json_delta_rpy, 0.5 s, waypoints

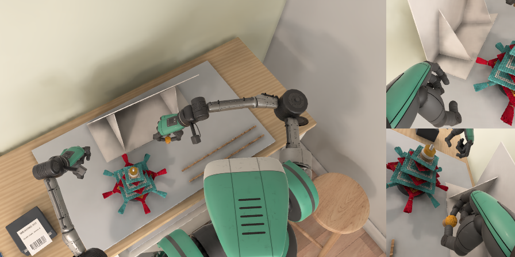R 487 -9 952, -1 -1 -100, 51 86 -1, 9, tips 18 30 107, 18 63 108, 6 45 63, -10 42 56, -22 41 51. L 566 285 922, -19 -18 -97, -71 70 1, 22, tips 16 -21 107, 17 -73 108, 7 -44 74, -10 -40 66, -22 -40 59. Base. Camera -45 374 2261, 35 -33 -88, -57 -82 8

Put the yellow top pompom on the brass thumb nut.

{"right": {"position": {"x": -29.5, "y": 119.7, "z": 68.6}, "rotation": {"roll": 0.4, "pitch": -0.1, "yaw": 0.0}, "grip": 0.00, "thumb": {"thumb_x": -0.1, "thumb_y": 5.3, "thumb_z": -2.4}, "index": {"index_x": 1.2, "index_y": -8.0, "index_z": -3.4}, "middle": {"middle_x": 0.0, "middle_y": -0.7, "middle_z": 0.4}, "ring": {"ring_x": -0.4, "ring_y": 0.4, "ring_z": -0.3}, "little": {"little_x": 0.4, "little_y": 0.0, "little_z": -0.1}}, "left": {"position": {"x": -0.1, "y": 0.1, "z": 0.1}, "thumb": {"thumb_x": 0.0, "thumb_y": -0.1, "thumb_z": 0.0}, "index": {"index_x": 0.2, "index_y": 0.2, "index_z": -0.3}, "middle": {"middle_x": 0.0, "middle_y": 0.0, "middle_z": -0.8}, "ring": {"ring_x": 0.0, "ring_y": 0.1, "ring_z": 0.0}, "little": {"little_x": 0.1, "little_y": 0.0, "little_z": 0.1}}, "base": {"forward": 0.0, "left": 0.1, "turn_left": 0.0}}
